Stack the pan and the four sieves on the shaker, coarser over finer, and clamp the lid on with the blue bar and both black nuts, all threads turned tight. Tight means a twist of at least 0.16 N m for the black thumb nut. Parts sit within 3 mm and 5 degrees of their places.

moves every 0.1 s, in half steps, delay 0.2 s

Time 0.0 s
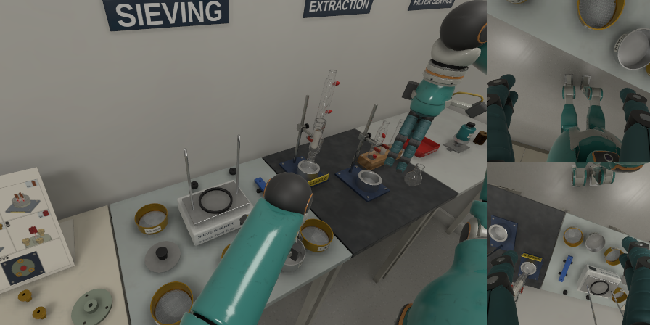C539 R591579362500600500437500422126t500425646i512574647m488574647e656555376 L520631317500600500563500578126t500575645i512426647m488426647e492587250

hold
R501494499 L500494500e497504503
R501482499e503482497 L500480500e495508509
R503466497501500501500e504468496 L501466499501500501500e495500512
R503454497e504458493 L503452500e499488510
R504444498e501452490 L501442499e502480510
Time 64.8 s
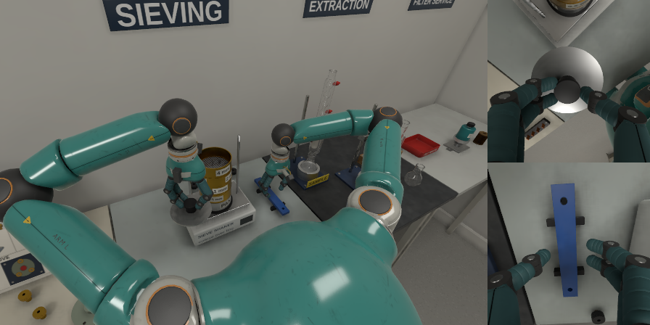C539 R536668416500600499412500452045t500468645i512530646m488530647e609596416 L474619357500600499595500470025t500521645i512478646m488479646e410583326

L565450547e568464550
L548478575e562486553
L517494595e546490536
L487500604e532494524
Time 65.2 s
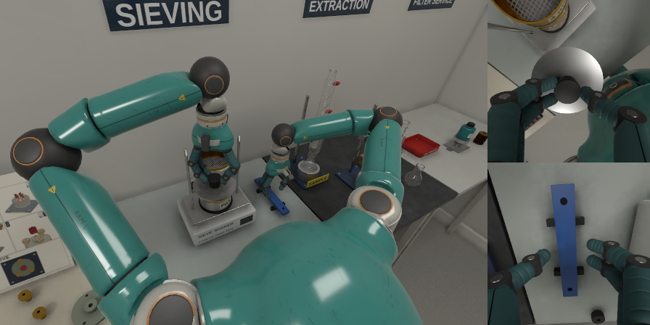C539 R536668416500600500412500452045t500468645i512530646m488530647e609595416 L489603363500600499595500470025t500521645i512478646m488479646e425569335

L473500596
L471502581501500501500
L474502562e516500512
L483502543e511490499
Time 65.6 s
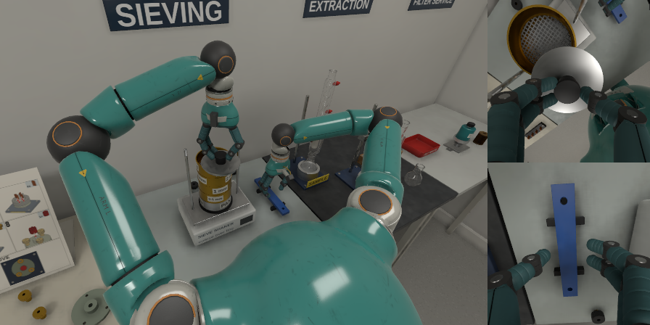C539 R536668416500600500412500452045t500468645i512530646m488530647e609595416 L489602384501600498595499470025t500521645i512478646m488479646e433569342

L491500522503500500500e505490497
hold
hold
hold
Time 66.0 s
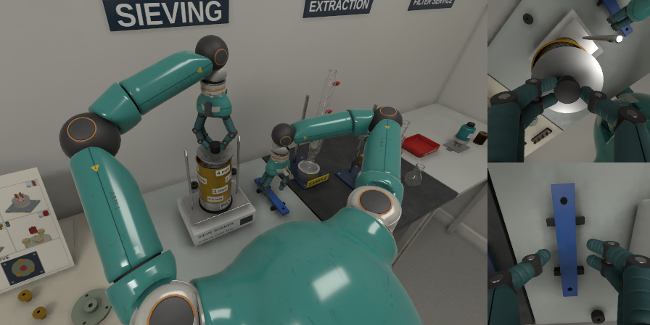C539 R536668416500600500412500452045t500468645i512530646m488530647e609595416 L485602394500600499595499470025t500521645i512478646m488479646e436568344

R504514498 L495504506
R507528495501498501500 L491510510
R505536497 L493512510
R504538498 L497512506
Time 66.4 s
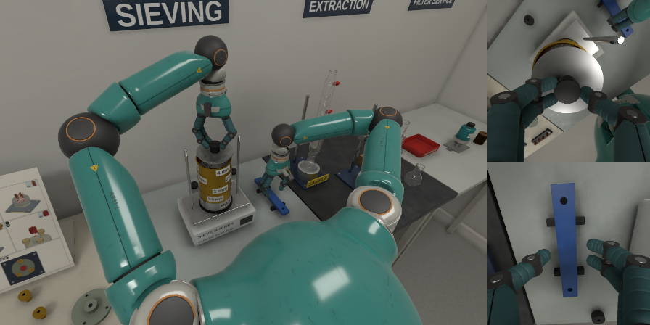C539 R536669416500600500412500452045t500468645i512530646m488530647e609596416 L485602394500600499595500470025t500521645i512478646m488479646e436568344

R501532499 L499512501
R500522500 L499512499
L500512500
L500512500
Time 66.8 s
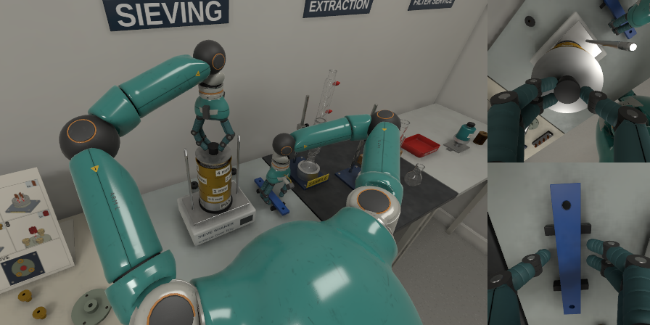C539 R537676415500600500413500451045t500468645i512530646m488530647e609599417 L484605396500600499595499470025t500521645i512478646m488479646e435570344

R500500500 L501510499
L500510497
L500510500
L500508500
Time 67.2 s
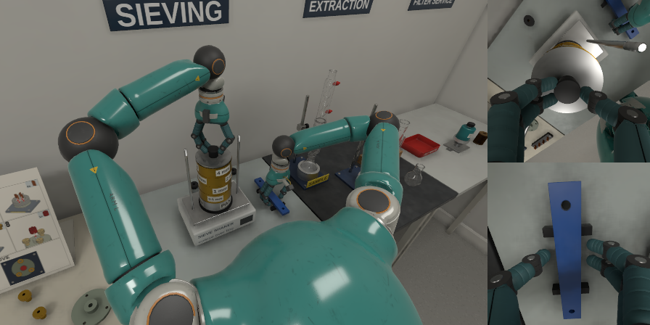C539 R537678415499600500413500451045t500468645i512530646m488530647e609599417 L484608396500600499595500470025t500521645i512478646m488479646e434571344

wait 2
Rt500504500i500496500m500496500 Lt500491497i500507498m500506498
Rt500512500i500488500m500488500 L500504500t500497499i500502499m500502499
Rm500488500 Lt500501500i500499500m500499500
Ri500493500m500493500 Lt500502500i500498500m500498500
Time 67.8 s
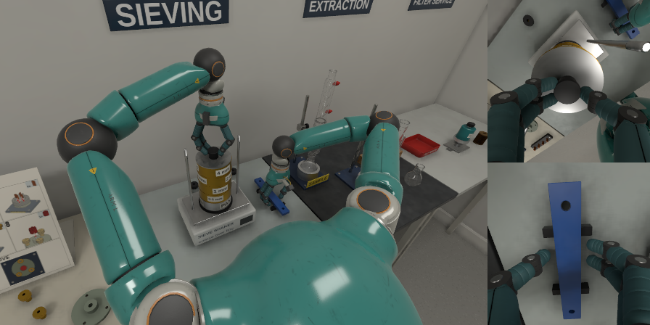C539 R537678415499600500413500451044t500469645i512530646m488530647e609599417 L484609395500600500596500470025t500521645i512478646m488479646e434571344

Rt500504499i500497499m500496499 Lt500503500i500497500m500497500
Rt500511496i500492497m500491497 L500496503t500504500i500496500m500496500
Rt500518492i500486495m500486494 L496474513t500508500i500493500m500493500
Rt500518492 L490456529501498501500i500495500
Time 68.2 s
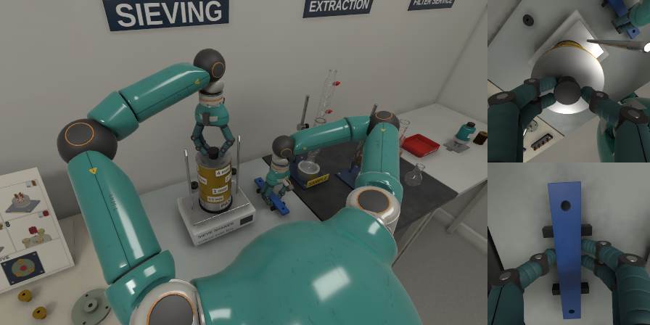C539 R537678415500600500413500451027t500477646i512522647m488521647e609599417 L483609395500600499596500470030t500524645i512476646m488477646e434572344

Rt500519493i500485495m500485495 L478460558501484501500
R500494500500498500500 L468482584501468501500
R499468501499488499500t500518493 L464516586501448501500
R499436501499478499500 L463546571500434503500i500499501
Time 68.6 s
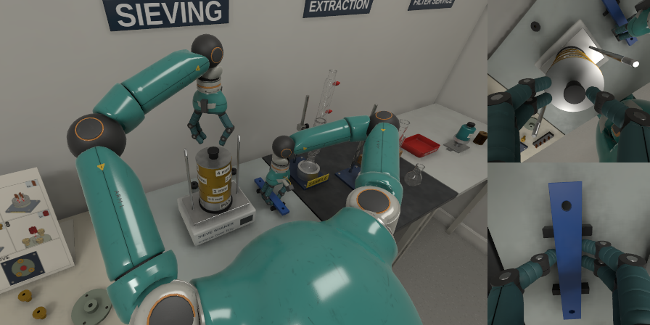C539 R537678415500600500413500451025t500479645i512521646m488521646e609599417 L481602402500600500597500475043t500531645i512471646m488471646e439570347

R500404500500468500500e511462485 L465568554501428501500
R500384500501460501500e509452481 L470580543501426501500
R500376500500458500500 L472584534501426501500
R500376500501458499500 L475588528503428500500e482532508
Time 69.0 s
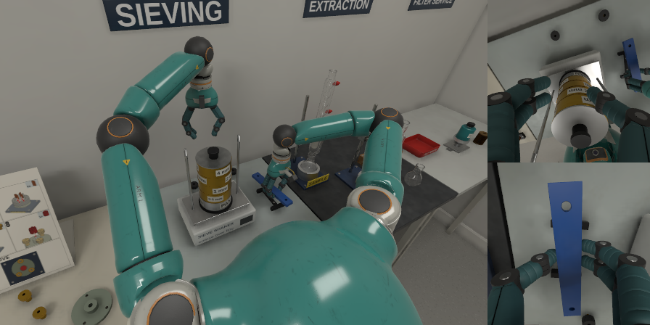C539 R537665415500600499421500438025t500479645i512521646m488521647e611595415 L473610418500600499598500521045t500532645i512469647m488470646e446575353

R500378500501458499500 L476590524503428500500e482532508
R499380499500458500500 L477590520500426500500e486534506
R500378500500458500500 L478592518500426500500
R500378500500458500500 L478592518501428501500
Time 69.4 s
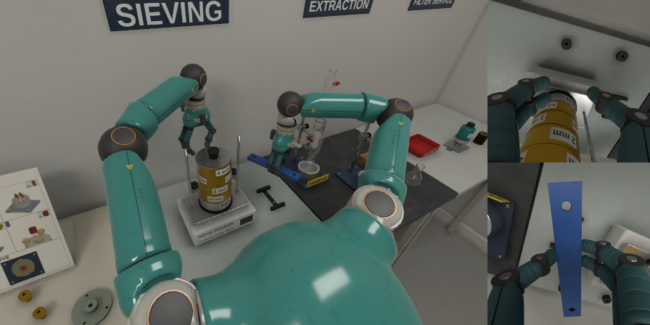C539 R537638415500600500445500417025t500479645i512521646m488521647e611586412 L467629425500600500572501569045t500532645i512469647m488470646e443582356

R494380497500456500500 L478592518501428501500
R487382494500456500500 L477592517501434499500
R471388485500458500500e440454498 L478588515501460499500
R450402472500458500500e431442490 L482580514
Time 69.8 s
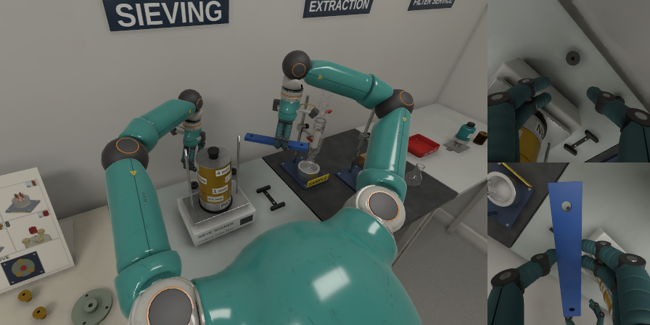C539 R536611415500600500475500403025t500479645i512521646m488521647e607579411 L463650429499600499525501597045t500532645i512469647m488470646e441591358

R425432455501458499500e419446489 L488562511
R408464444500458500500e409462494 L492544506
R400496440500458500500 L495522503
R399514439501458501500 L499506501
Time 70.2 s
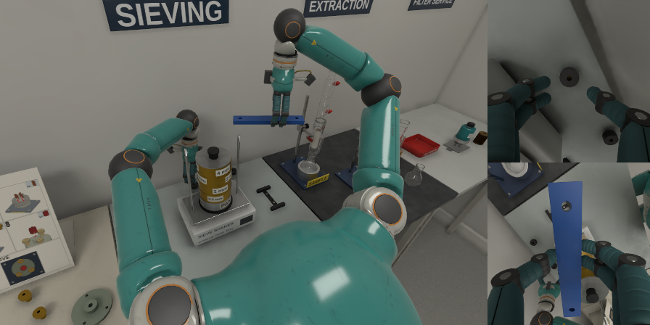C539 R526590409500600500507500400025t500479645i512521646m488521647e591568410 L459667432500600499507501600045t500532645i512469647m488470646e441601361

R411524447500464503500
R427524456499470501500
R446518468499478501500
R462514477499484501500
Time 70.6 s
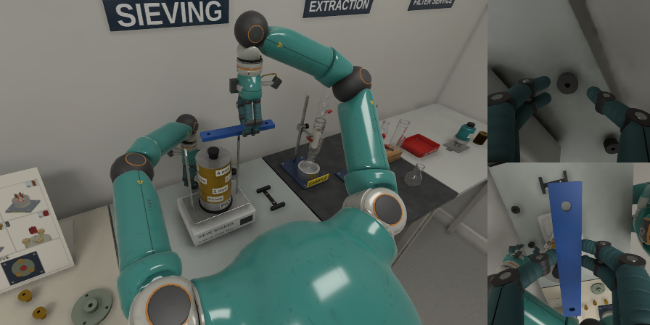C539 R507592397501600500534500406025t500479645i512521646m488521647e571565409 L458670433500600500507500600045t500532645i512469647m488470646e441603361

R479506487
hold
R500498500500500503500 L500500500500498500500
hold
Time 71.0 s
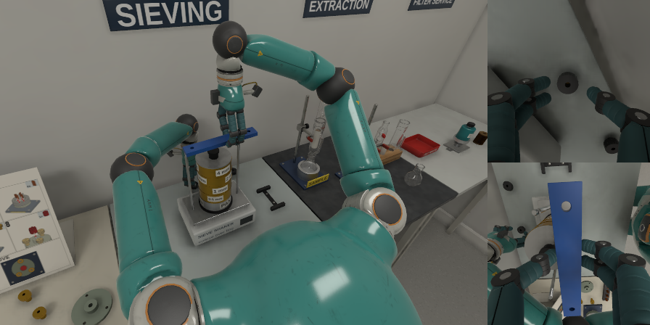C539 R496596391501600499548499412025t500479645i512521646m488521647e562566408 L458670432500600500508500600045t500532645i512469647m488470646e441603361

hold
R489502515 L500510500i500501499
R479504529499498501500 L503522500i500501500
R476508535 L503530500
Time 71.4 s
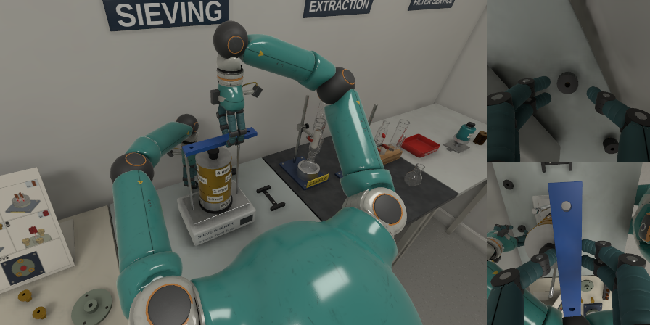C539 R496595391500600500548500412025t500479645i512521646m488521647e563566408 L458670433500600500507500600045t500532645i512469647m488470646e441603361

R479510532500500503500 L501530501t500499500
R483512522 L501524501
R488512513499500501500 L501516499
R495508506
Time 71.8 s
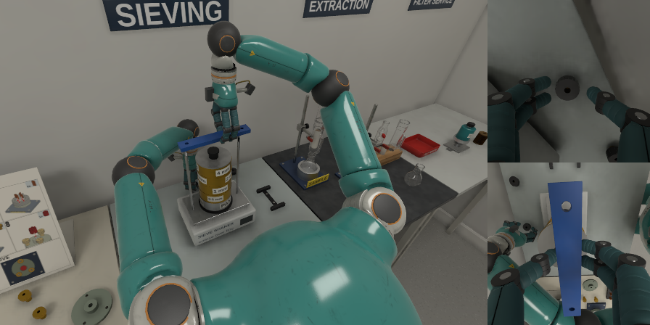C539 R491597397499600499549500413025t500479645i512521646m488521647e560568409 L458676433500600500507500600044t500532645i512470647m488470646e441606361

L500502500
hold
L500500500
hold
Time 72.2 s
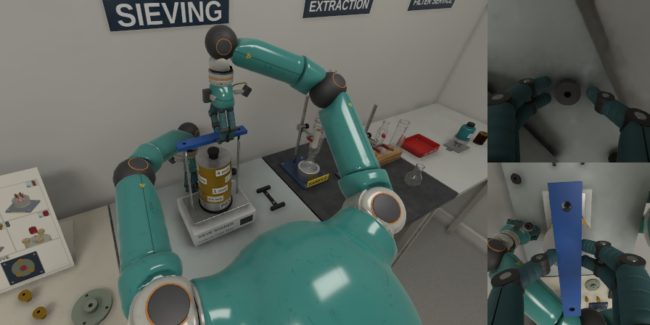C539 R489599399498600498549499413025t500479645i512521646m488521647e559569410 L459678433500600500507500600044t500531645i512470647m488470646e441607362

R500502500
R500506500
R501508499
R501510499
R500508500
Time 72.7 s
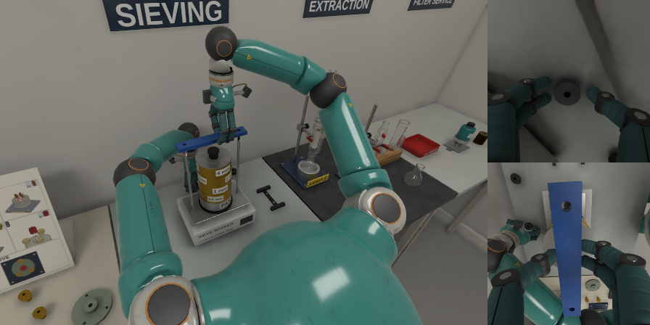C539 R489600399498600498549499413025t500479645i512521646m488521647e559570410 L459678433500600500507500600044t500531645i512470647m488470646e441607362

R500508500
R500508500
R500508500
R500508500
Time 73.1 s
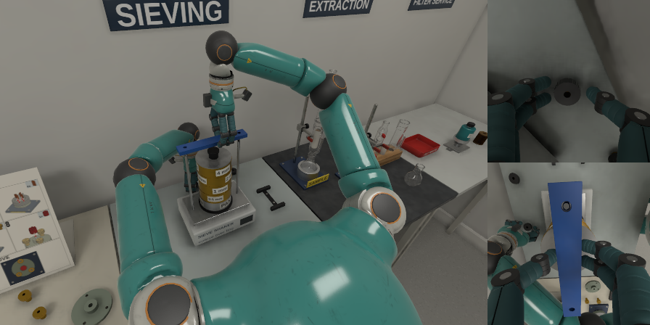C539 R490602399498600498549499413025t500479645i512521646m488521647e560571411 L458678433500600500507500600044t500531645i512470647m488470646e441607362

R500508500
R500510500
R500510500
R500508500
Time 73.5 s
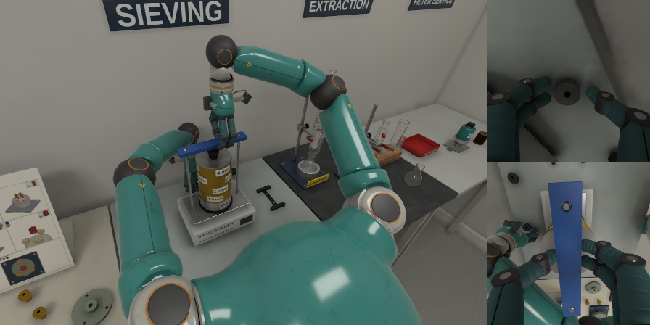C539 R489604399498600498549499413025t500479645i512521646m488521647e560572411 L458678433500600500507500600044t500531645i512470647m488470646e441607362

R500508500e506496500
R500508500
R500506500
hold
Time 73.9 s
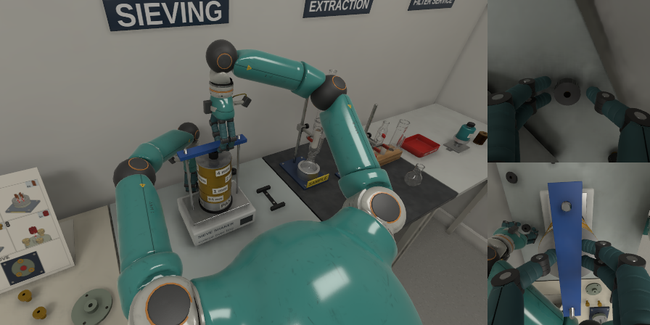C539 R489606399498600498549499413025t500479645i512521646m488521647e560572412 L458678433500600500507500600044t500531645i512470647m488470646e441607361

R500500500
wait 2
Rt500509497i500492498m500492497 Lt500492501i500509500m500508501
Rt500499500i500499500m500499500 Lt500489501i500512500m500511501
Rt500498500i500501500m500502500 Lt500488500i500512500m500511500
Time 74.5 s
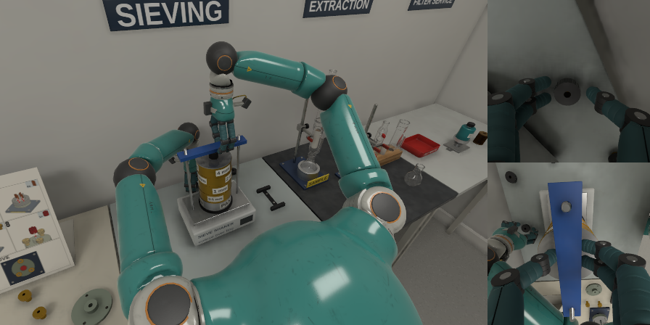C539 R489607399498600498549499413025t500479645i512521646m488521647e561572412 L459678433500600500507500600044t500531645i512470647m488470646e441607362

Rt500498500i500503500m500503500 Lt500497499i500503499m500502499
Rt500497500i500504500m500504500 Lt500493497i500506498m500505498
R500494500500502500500t500493500i500508500m500508500 Lt500488495i500509496m500508497
R497470503501508499500t500493500 Lt500486495i500511496m500510497
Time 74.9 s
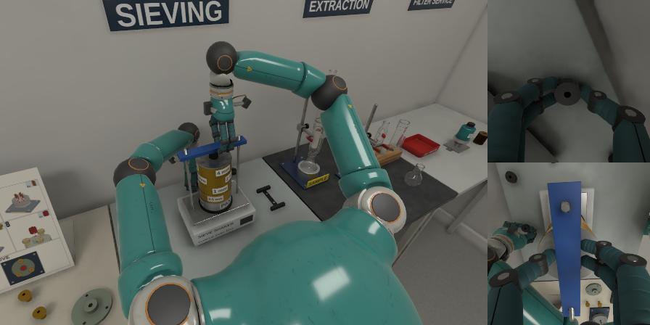C539 R489607399498600498549499413029t500476645i512522646m488522647e561572412 L459678433500600500507500600026t500522646i512479647m488479647e441607362

R493444510503516497500 Li500511497
R479430538503524497500 Li500511497
R465438566501528499500 Lm500510497
R462482587500530500500 Lt500487495i500512496
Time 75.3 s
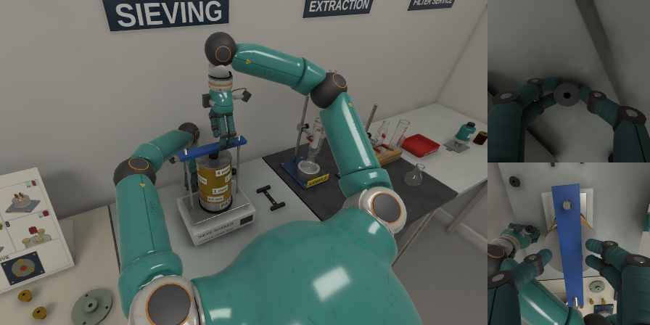C539 R489601400499600499543500410043t500470645i512529646m488529647e559569410 L459678433500600500507500600023t500520645i512480646m488480646e441607362

R469532598500530500500 L500496500
R487572593500530500500 L500470500
R503592578501530501500 L499436501
R516602566501530501500 L501406501
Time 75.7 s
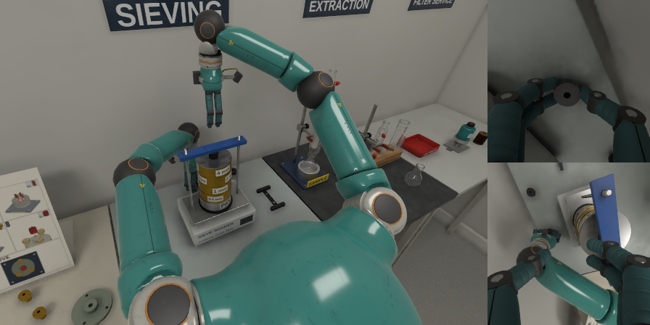C539 R482596418500600500523500403044t500469645i512530646m488530647e549569406 L458678432500600500507500600023t500520645i512480646m488480646e441607361

R522606557500530500500 L501388501
R526610552500532500500 L500380500
R525610550500532500500 L498380496500500500500
R525610550500530500500 L499382489
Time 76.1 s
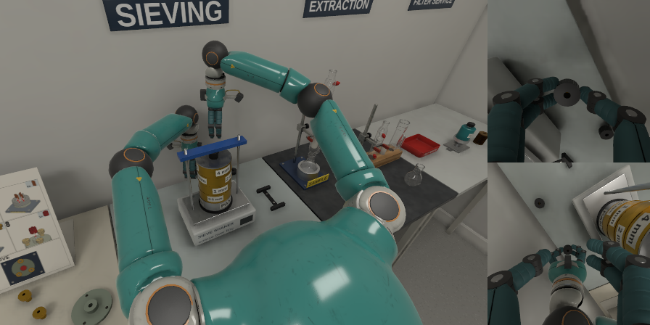C539 R484618433499600500500500400044t500469645i512530646m488530647e554580414 L459659433500600500507500600023t500520645i512480646m488480646e442597360

R525610550500530500500 L500388482500494500500
R527610548500530500500 L502412480500468500500
R525608547500528500500e518542513 L502440480500440500500
R522598541500526500500e512536511 L503454479500426500500
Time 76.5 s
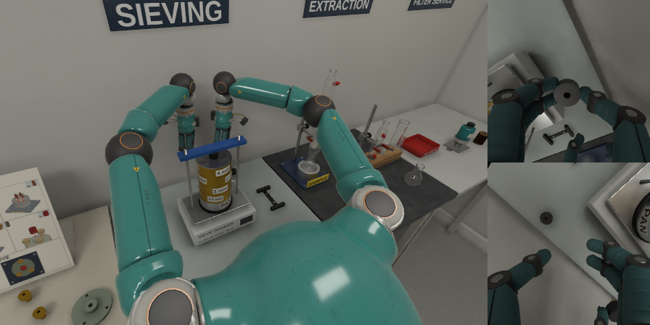C539 R490642444499600500476500403044t500469645i512530646m488530647e560591420 L459633430500600500505500600023t500520645i512480646m488480646e444585358

R519580533501522501500e509538508 L502456477500426500500e497464479
R514562523501518501500 L503456473499426499500
R508542515500512500500 L503456470499424499500
R503524508 L502460467499424499500
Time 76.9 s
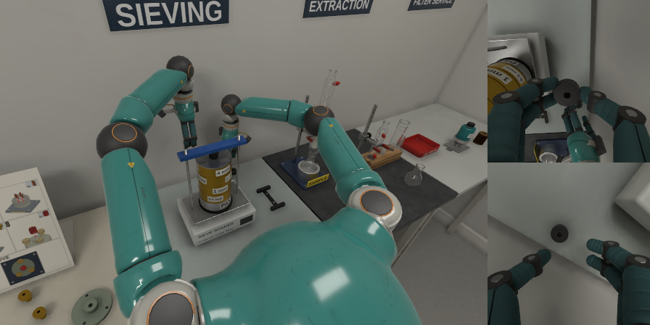C539 R495664453499600500458500409044t500469645i512530646m488530647e563600423 L459621425500600501456499590023t500520645i512480646m488480646e444577354

L501460466500426500500
L502462464500426500500
L504466463500424500500
L503468460500424500500
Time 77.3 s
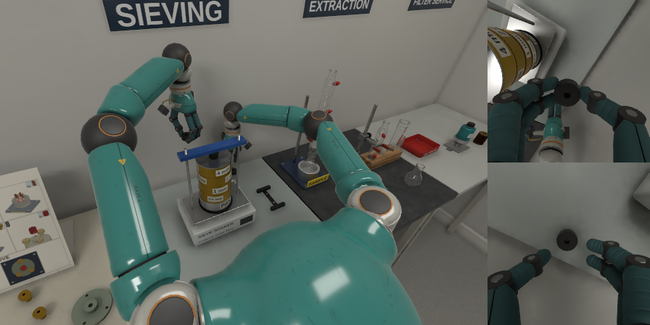C539 R496669455499600500453499412044t500469645i512530646m488530647e563604423 L460612418500600500415500553023t500520645i512480646m488480646e441570348

L505468459499426499500e491464462
L503470457499426499500e493462459
L503472457500426500500e492466458
L505474456500426500500
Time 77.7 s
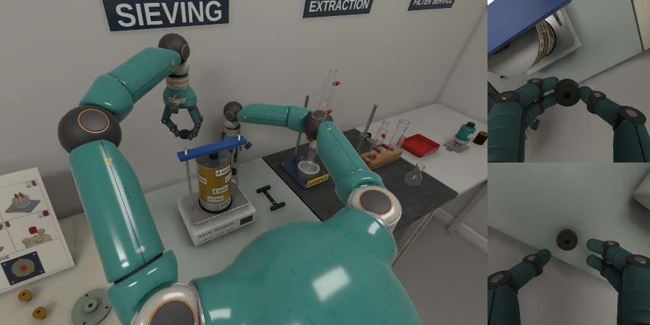C539 R496669455499600500453500412044t500469645i512530646m488530647e563604423 L461605410500600500400500499023t500520645i512480646m488480646e439563341

L503474455500428500500
L503472449500446500500
L505470446499470499500
L504472450499488499500
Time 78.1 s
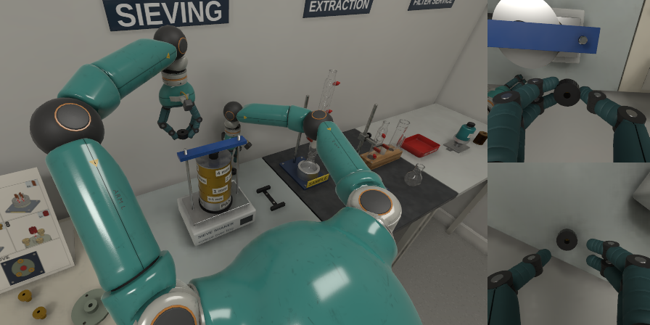C539 R496669455499600500453500412044t500469645i512530646m488530647e563604423 L462600401500600500412500452023t500520645i512480646m488480646e437555331

L503478460500496500500
L502488480
hold
hold
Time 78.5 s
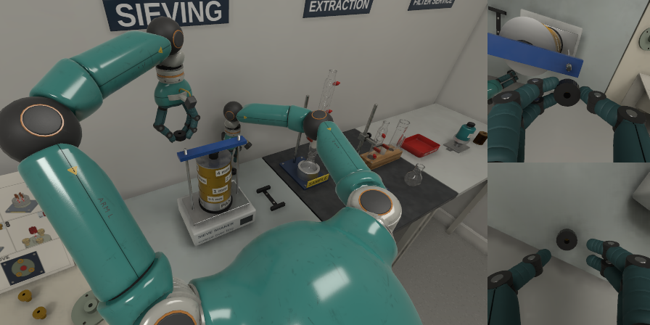C539 R496669455499600500453500412044t500469645i512530646m488530647e563604423 L463593389500600500424500435023t500520645i512480646m488480646e434551323

hold
L501500499
R501504499 L503502497
R504508501501502499500 L505502494
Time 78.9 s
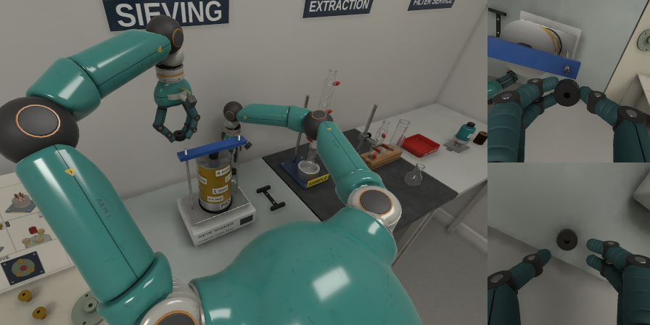C539 R496669455499600500453500412044t500469645i512530646m488530647e563604423 L463593389500600500424500435023t500520645i512480646m488480646e434551322

R507510501 L508504494
R506510500 L508504494
R504510501 L508506494
R503510500 L508506494
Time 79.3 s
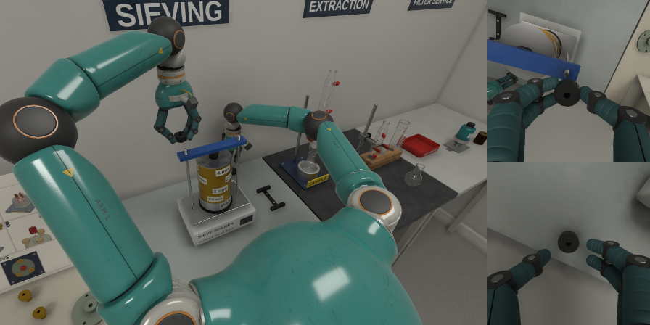C539 R496670455500600500452500412044t500469645i512530646m488530647e564604423 L463593388500600500424500435023t500520645i512480646m488480646e434551322

R503510500 L507508495e493506502
R501510501 L507508495e489510503
R500508500 L504510496e489510503
R500510500 L503508497
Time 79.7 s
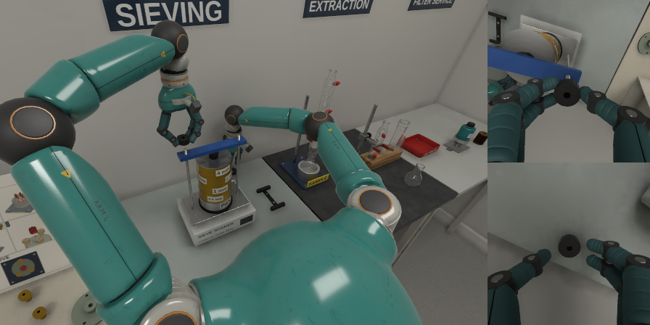C539 R497673455500600500452500412044t500469645i512530646m488530647e564605423 L465595386500600500424500435023t500520645i512480646m488480646e433551321

R500510500 L501508499
R500510500 L500510500
R500510500 L500510500
R500512500 L500508500
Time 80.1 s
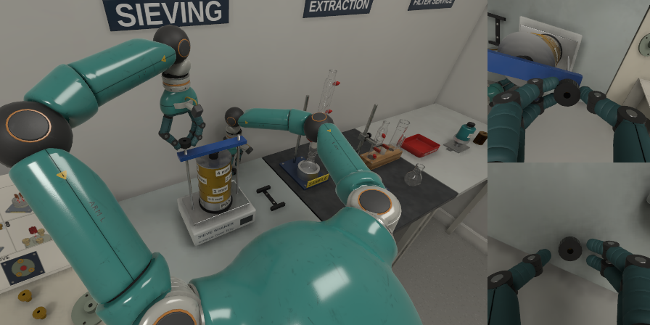C539 R497675455500600500452500412044t500469645i512530646m488530647e564606424 L466597386500600500424500435023t500520645i512480646m488480646e431553322

R500512500 L500508500
R500510500 L500510500
R500510500 L500510500
L500508500i500513495
